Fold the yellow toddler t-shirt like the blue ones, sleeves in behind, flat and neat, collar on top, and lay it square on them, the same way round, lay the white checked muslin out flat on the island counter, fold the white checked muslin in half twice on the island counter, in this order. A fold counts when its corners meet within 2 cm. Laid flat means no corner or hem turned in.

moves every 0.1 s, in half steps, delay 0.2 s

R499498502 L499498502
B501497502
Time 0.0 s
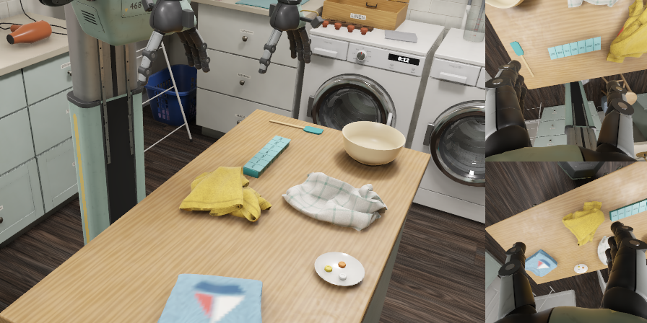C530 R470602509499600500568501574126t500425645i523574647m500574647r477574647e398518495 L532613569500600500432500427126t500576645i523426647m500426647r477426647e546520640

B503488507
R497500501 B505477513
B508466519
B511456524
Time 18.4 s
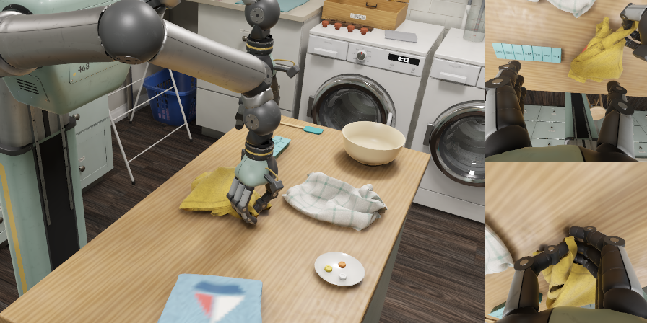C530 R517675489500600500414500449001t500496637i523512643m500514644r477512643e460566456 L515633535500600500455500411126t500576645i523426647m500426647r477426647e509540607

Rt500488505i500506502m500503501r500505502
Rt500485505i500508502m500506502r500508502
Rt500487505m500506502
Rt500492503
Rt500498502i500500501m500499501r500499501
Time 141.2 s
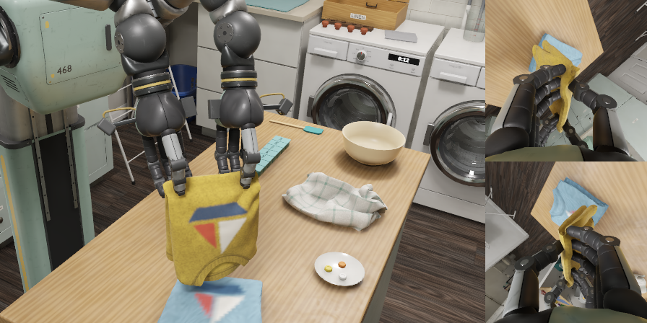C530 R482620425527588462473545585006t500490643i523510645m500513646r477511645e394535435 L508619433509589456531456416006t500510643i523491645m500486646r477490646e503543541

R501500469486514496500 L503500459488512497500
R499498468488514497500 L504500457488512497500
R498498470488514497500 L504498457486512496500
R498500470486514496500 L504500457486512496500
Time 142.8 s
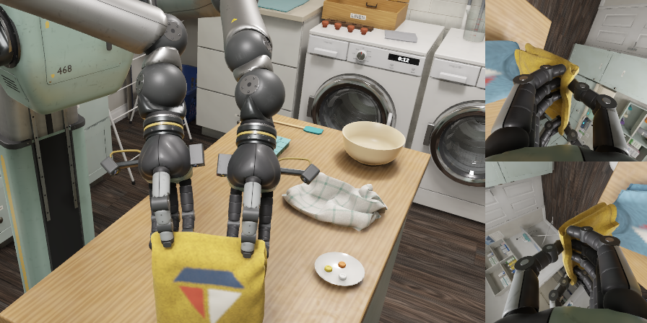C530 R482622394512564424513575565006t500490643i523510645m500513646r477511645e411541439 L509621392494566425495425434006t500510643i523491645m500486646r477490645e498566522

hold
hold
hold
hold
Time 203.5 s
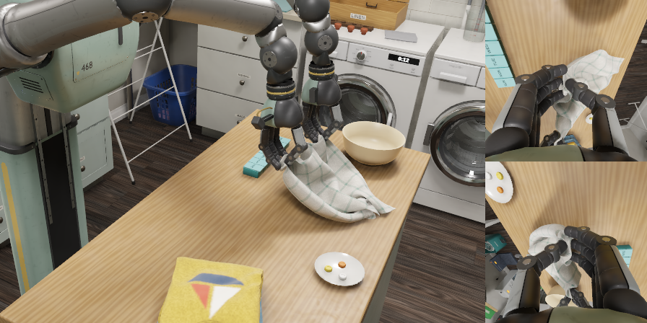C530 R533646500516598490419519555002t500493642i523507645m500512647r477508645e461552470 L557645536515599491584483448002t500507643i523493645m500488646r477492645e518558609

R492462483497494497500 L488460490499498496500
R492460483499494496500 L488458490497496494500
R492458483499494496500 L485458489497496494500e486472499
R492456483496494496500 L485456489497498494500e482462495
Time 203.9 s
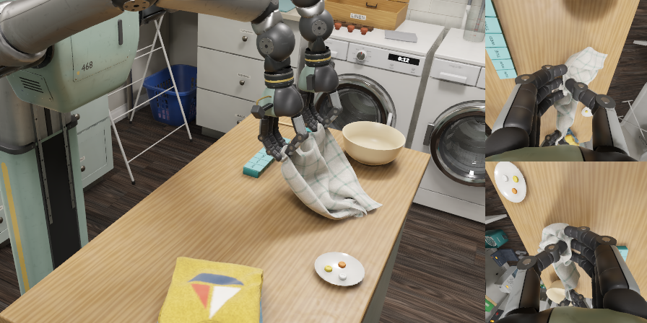C530 R532638496519598489417522551002t500493642i523507645m500512647r477508645e457547467 L555637534518598490585479451002t500507643i523493645m500488646r477492645e517554610

R491454481496494496500 L485456489496498496500e483466496
R492458483497494497500 L488458490496496496500
R495476488 L492474494
R497490494
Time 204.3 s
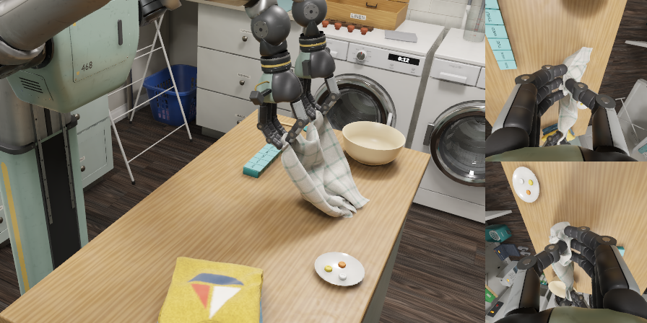C530 R531629493522597488415525547002t500493642i523507645m500512647r477508645e452541465 L553627532522597488585475453002t500507643i523493645m500488646r477492645e513547610

hold
hold
hold
hold
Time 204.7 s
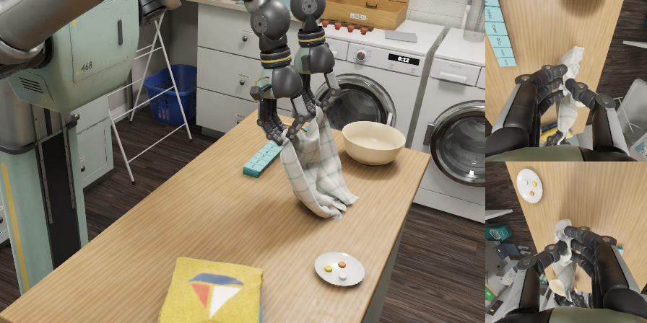C530 R531628492522597488415525547002t500493642i523507645m500512647r477508645e452541465 L553627532522597488585475454002t500507643i523493645m500488646r477492645e513546610

hold
L496498498
hold
hold
hold
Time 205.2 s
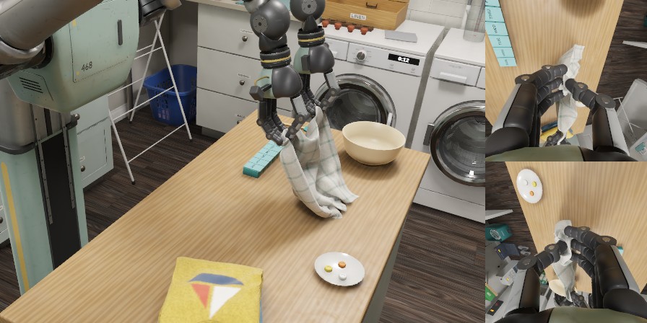C530 R531628492522597488415525547002t500493642i523507645m500512647r477508645e452541465 L552627532522597488585474454002t500507643i523493645m500488646r477492645e513546610

hold
R494476497499498496500 L496474498499500496500
R495454494497498494500e480474502 L494452497497498494500e484474501
R490446492497498494500 L493444495496498493500e477462499
R489448491497498494500 L492448494496498493500e479468498
R492450488496500493500 L493450493497498494500
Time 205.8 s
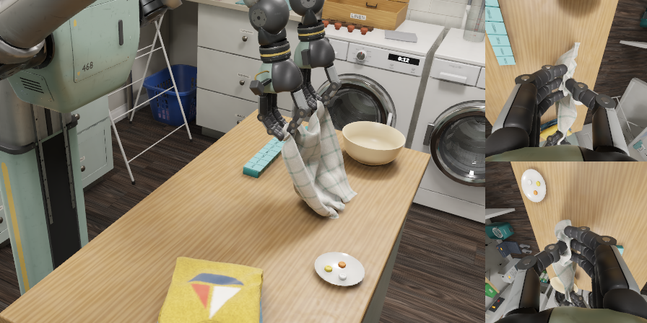C530 R531621491525596487416528545002t500493642i523507645m500512647r477508645e448536465 L552620532525596486584472455002t500507643i523493645m500488646r477492645e509541611

R493452487496500493500 L495452491497498494500
R493456487497498494500 L495456488497500494500
R491458487497498494500 L492458488497500494500
R489462485497498494500 L491460490497498494500e480476493
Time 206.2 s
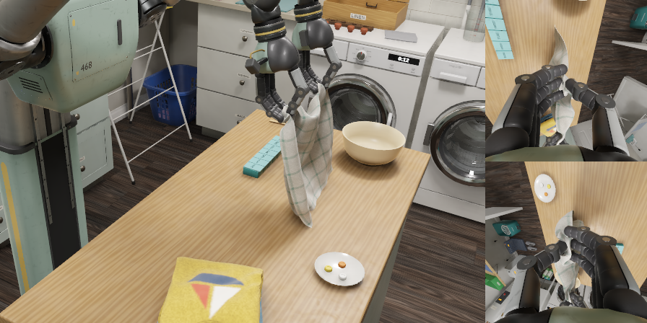C530 R530611489530594484417534544002t500493642i523506645m500512647r477508645e443531464 L551610530530594484583466456002t500507643i523493645m500488646r477492645e506536611

R489462483496498493500 L489462488496498493500e473468492
R488468484497500494500 L489468488496498493500e482476492
R489472483497500494500 L492472488497498494500
R492480483 L491478487499500496500
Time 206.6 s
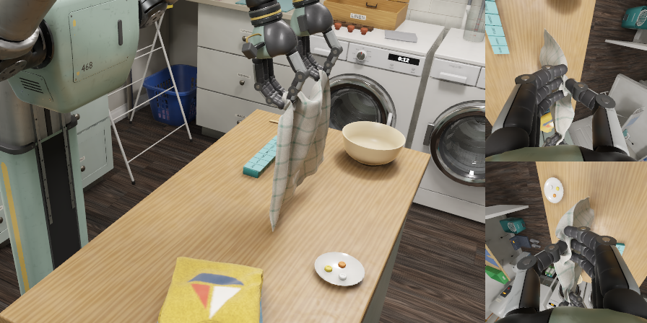C530 R528602486535592483418539542002t500493642i523506645m500512647r477508645e438528462 L550602527534592482582461458002t500507643i523493645m500488646r477492645e501531611

R491480481497500497500 L492480485
R490478480 L491480484499500499500
R487478477e478486496 L488478481497500497500
R486482475499500499500e473482500 L487480480
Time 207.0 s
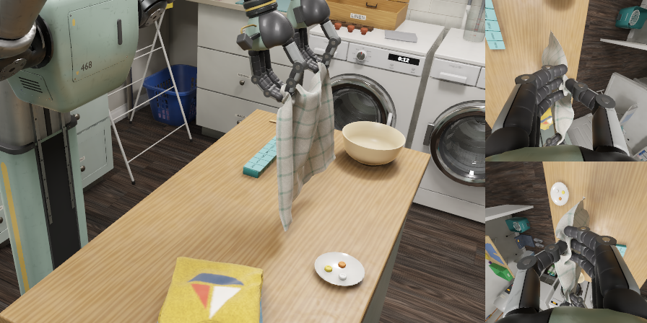C530 R527598482537591481419542541002t500493642i523506645m500512647r477508645e434526459 L549597524537591482581459459002t500507643i523493645m500488646r477492645e500529609

R486480475499500496500e475486496 L487480477500500497500
R486482472 L487482474500500497500
R487484468499500499500 L487484471497500497500
R487484468 L487486471
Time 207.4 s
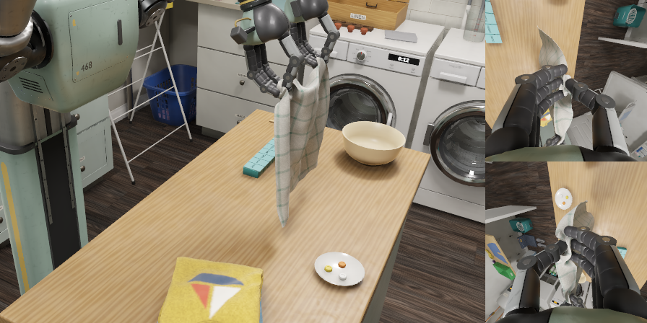C530 R524594476539590481420543541002t500493642i523506645m500512647r477508645e428523458 L546593520539590481581457459002t500507643i523493645m500488646r477492645e498527604

R486486470499500499500 L487486471499500499500
R484488468 L486486470500500497500
R483488464500500497500 L484488468500500497500
R483490464499500496500 L483490467497500497500
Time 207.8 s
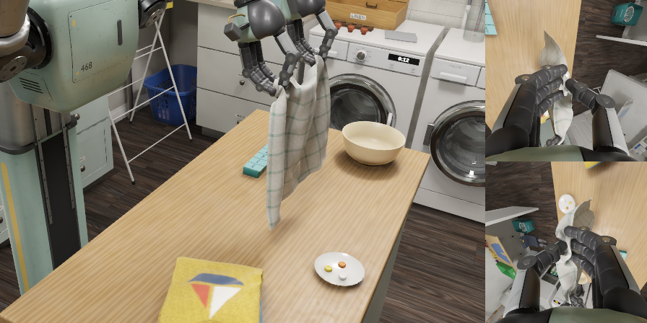C530 R522591469540590480420544540002t500493642i523506645m500512647r477508645e424522454 L544590513540590480580455460002t500507643i523493645m500488646r477492645e497525599

R483492464 L485492465
R485492463499500499500 L485494465499500499500
R486494464499500499500 L486496467500500497500e489494464
R490498480 L491498481
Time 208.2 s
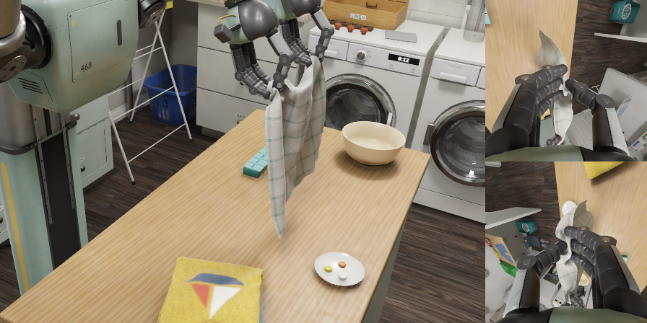C530 R519589461541589479421546540002t500493642i523506645m500512647r477508645e419523448 L541588505541589479579454460002t500507643i523493645m500488646r477492645e495525592

R493500495 L495496494499500499500
hold
hold
hold
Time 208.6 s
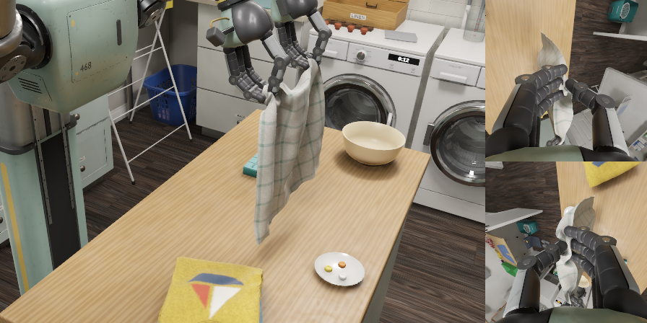C530 R517589456542588479421547540002t500493642i523506645m500512647r477508645e417523447 L540588501542588479579453460002t500507643i523493645m500488646r477492645e494524590

hold
hold
R497498503 L498498504
L498498504
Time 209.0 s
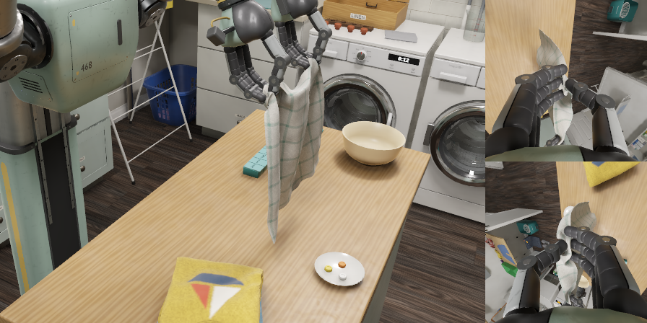C530 R517589457542588479421547540001t500493642i523506645m500512647r477508645e417523447 L540588501542588479579453460002t500507643i523493645m500488646r477492645e494524590

hold
hold
R499498501
hold
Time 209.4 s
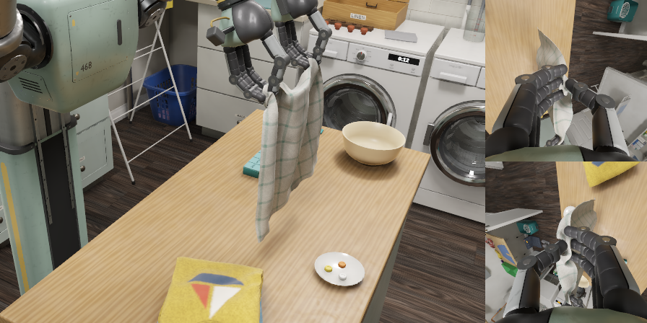C530 R517589457542588479421547540001t500493642i523506645m500512647r477508645e417523447 L540588502542588479579453460002t500507643i523493645m500488646r477492645e494524590

hold
hold
hold
hold
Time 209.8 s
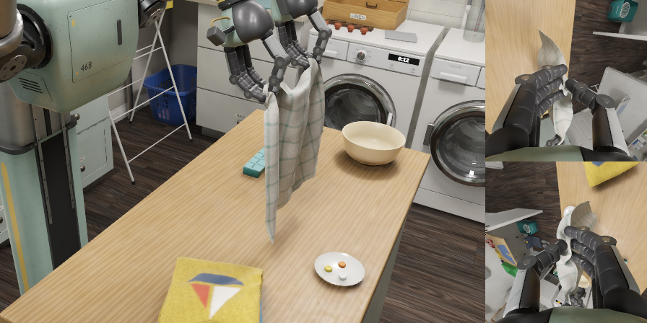C530 R517589457542588479421547540001t500493642i523506645m500512647r477508645e417523447 L540588502542588479579453460002t500507643i523493645m500488646r477492645e494524590

hold
hold
hold
hold
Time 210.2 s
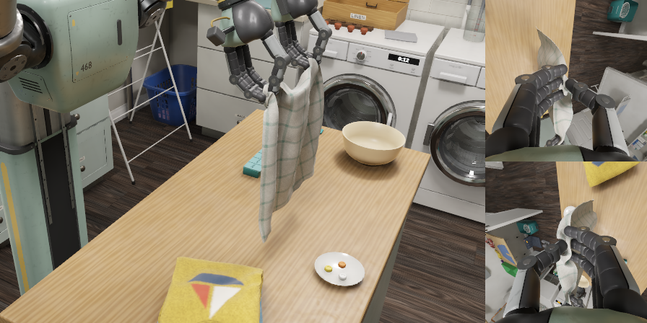C530 R517589457542588479421547540001t500493642i523506645m500512647r477508645e417523447 L540588502542588479579453460002t500507643i523493645m500488646r477492645e494524590

hold
hold
hold
hold
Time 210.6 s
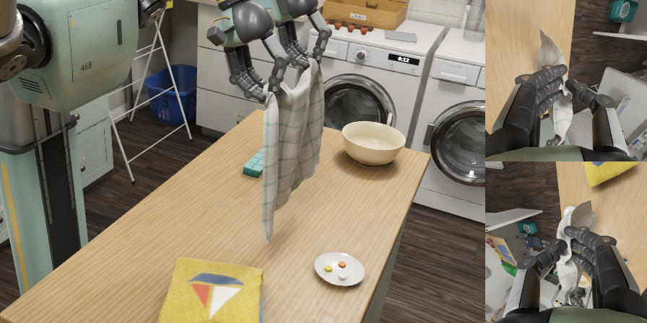C530 R517589457542588479421547540001t500493642i523506645m500512647r477508645e417523447 L540588502542588479579453460002t500507643i523493645m500488646r477492645e494524590

hold
hold
hold
hold
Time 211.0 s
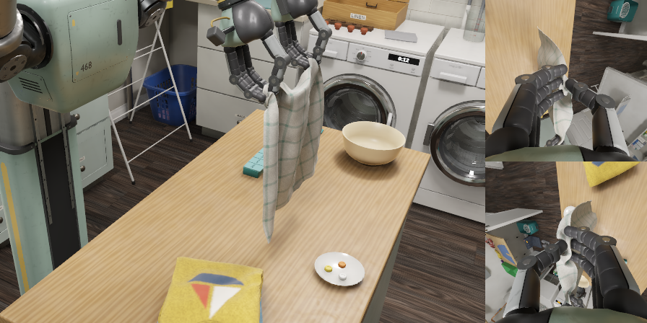C530 R517589457542588479421547540001t500493642i523506645m500512647r477508645e417523447 L540588502542588479579453460002t500507643i523493645m500488646r477492645e494524590

hold
hold
hold
hold
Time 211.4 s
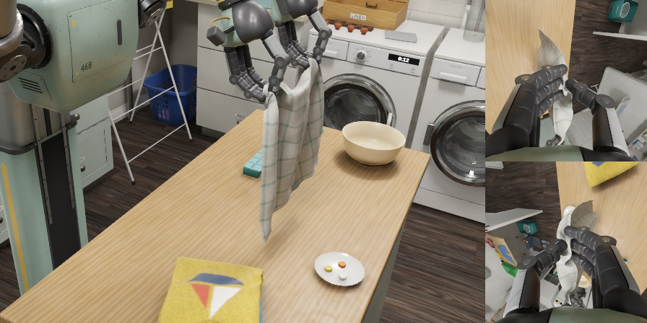C530 R517589457542588479421547540001t500493642i523506645m500512647r477508645e417523447 L540588502542588479579453460002t500507643i523493645m500488646r477492645e494524590

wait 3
L500500503
R501504499 L504506504
R506510497 L508512506501498501500
R507512496501500501500 L511514506
R507512496501502501500 L513514505500500503500
R506512497501502501500 L511516506500500503500
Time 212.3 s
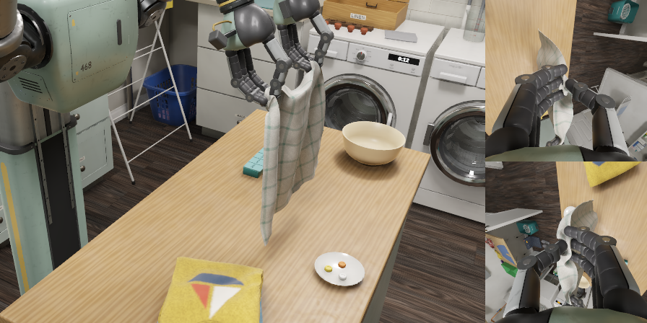C530 R519591456541589479421546540001t500493642i523506645m500512647r477508645e418524446 L542590502542589480579454461002t500507643i523493645m500488646r477492645e495525590

R506510497e512502508 L510514508501498501500
R506510497500500503500e514502509 L510514508501498501500
R506510497500502503500 L510514508
R506512497501502501500 L511514506501498501500
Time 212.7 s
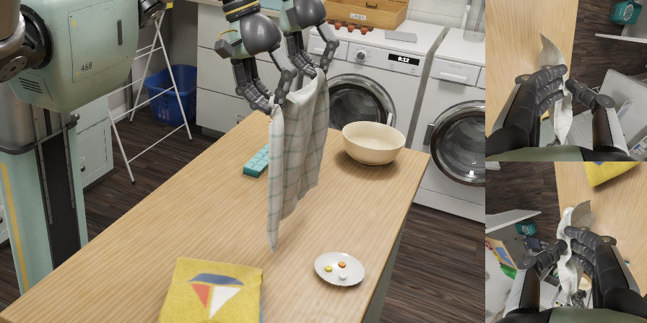C530 R520594455540590480421545541001t500493642i523506645m500512647r477508645e420525447 L545594503540590481581455461002t500507643i523493645m500488646r477492645e497527590

R507512496501500501500 L513514505
R506512495501500501500 L513514505500500503500
R504512496501502501500 L511514506500500503500
R506512497 L510514508501498501500
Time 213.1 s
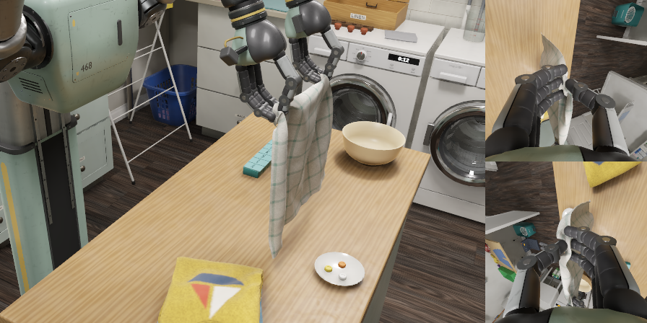C530 R522597454538590480420543542001t500493642i523506645m500512647r477508645e423526447 L548597504539590481582457461002t500507643i523493645m500488646r477492645e499529589

R506512497501502501500 L510514508501498501500
R506512495m500493498 L511516506
R506510495500500503500 L510514505501500501500
R503506497 L506506503
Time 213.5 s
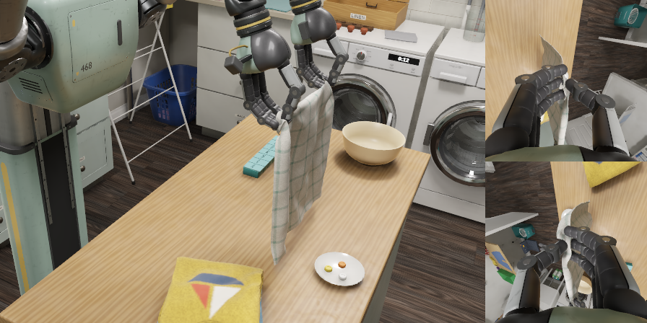C530 R524600453537591481420541544001t500493642i523506645m500512647r477508645e425528447 L551601505538591482582458462002t500507643i523493645m500488646r477492645e501531589

hold
hold
L496498504
hold
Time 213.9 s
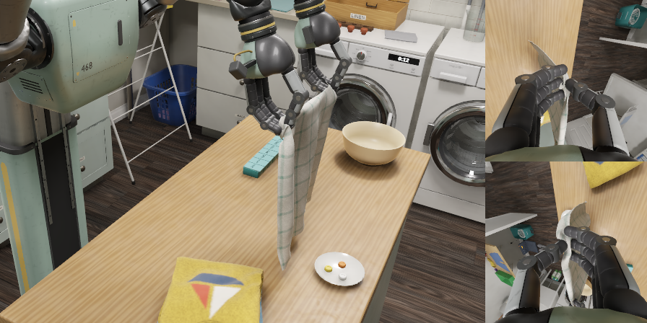C530 R525601452536591480420541544001t500493642i523506645m500512647r477508645e426528447 L552602505537591483583459461002t500507643i523493645m500488646r477492645e501531588

hold
hold
hold
hold
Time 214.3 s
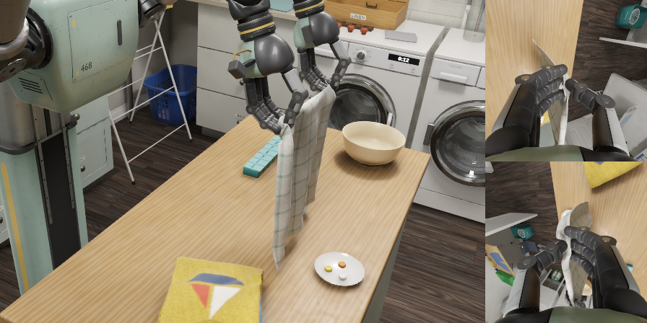C530 R525601452536591480420541544001t500493642i523506645m500512647r477508645e426528447 L551602505537591483583459461002t500507643i523493645m500488646r477492645e501531589

R497498503
hold
hold
hold
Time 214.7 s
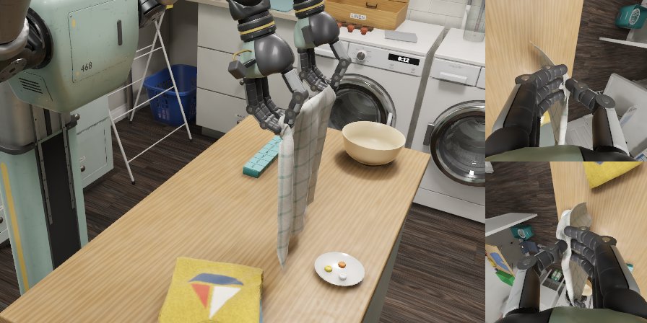C530 R525601452536591480420541544001t500493642i523506645m500512647r477508645e426528447 L551602505537591483583459461002t500507643i523493645m500488646r477492645e501531589

hold
hold
hold
hold
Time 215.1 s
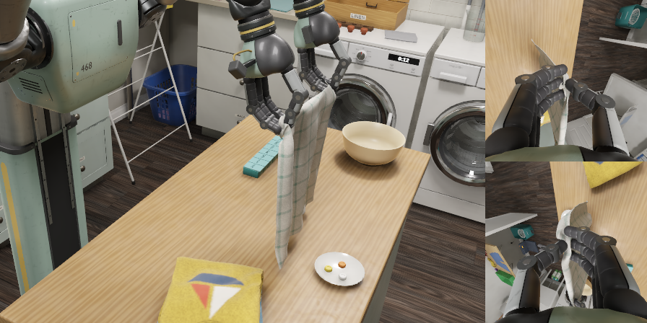C530 R525601452536591480420541544001t500493642i523506645m500512647r477508645e427528447 L551602505537591483583459461002t500507643i523493645m500488646r477492645e501531589

hold
hold
hold
hold
hold
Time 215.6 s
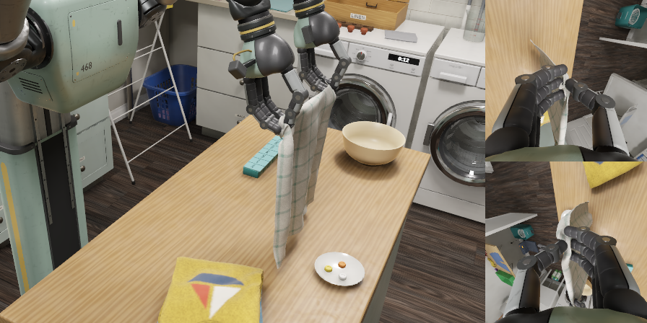C530 R525601452536591480420541544001t500493642i523506645m500512647r477508645e427528447 L551602505537591483583459461002t500507643i523493645m500488646r477492645e501531589

hold
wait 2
R499500501 L499500501
R504506496 L506506497
R510512493 L512512495
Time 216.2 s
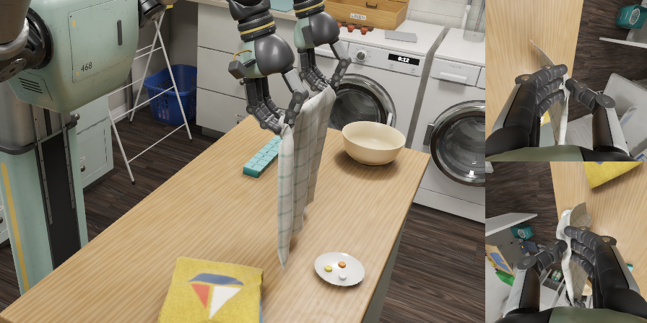C530 R525601452536591480420541544001t500493642i523506645m500512647r477508645e427529447 L551602505537591483583459461002t500507643i523493645m500488646r477492645e501531589

R512514495501498501500 L512516495500500503500
R509514498 L510516496500502503500
R504514499 L506514500
R500514500500498500500 L500514503
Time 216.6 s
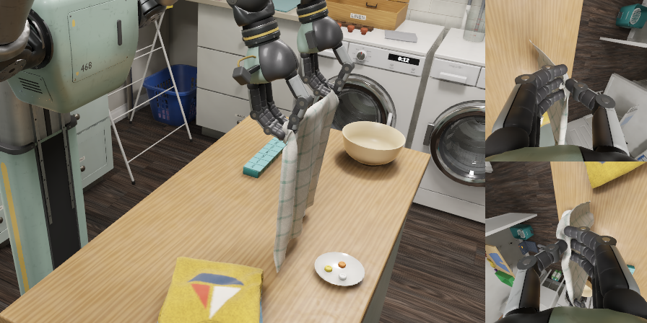C530 R527604451535592481419540543001t500493642i523506645m500512647r477508645e429530447 L554605504536592483583460461002t500507643i523493645m500488646r477492645e503533587

R494514503501498501500 L494512503500500500500
R490514504 L490512504
R487514507 L485512508501500501500
R481512509 L483512511
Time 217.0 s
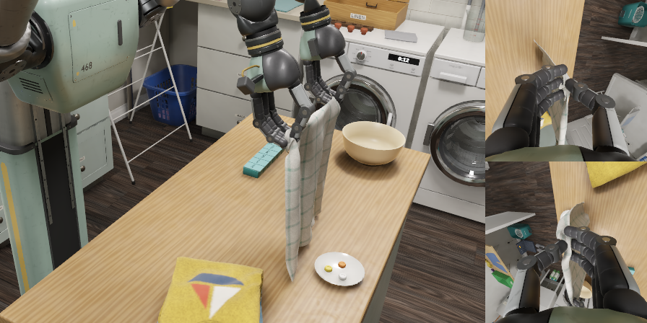C530 R527608451534592482418539543001t500493642i523506645m500512647r477508645e430532446 L554609504536592483583461460002t500507643i523493645m500488646r477492645e504535587

R475512512 L477512513
R474512513 L472512514e502498511
R470516514501500501500 L471512516e501498513
R470516514 L471514516e502502511
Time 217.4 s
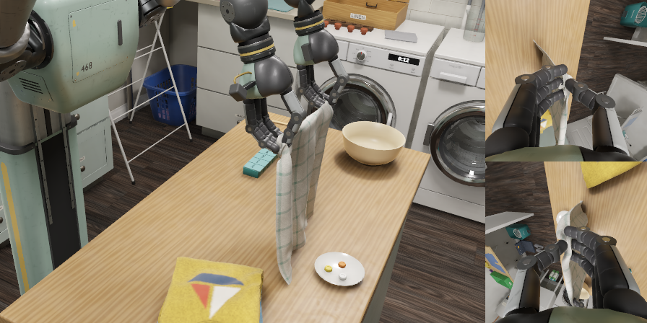C530 R523611453535592482418539543001t500493642i523506645m500512647r477508645e427532443 L550612506535592484583461460002t500507643i523493645m500488646r477492645e505535590

R471516513 L472516514500500503500
R472516514 L472514514
R472520514500500503500e497500497 L472516514501500501500
R474520513 L472518514
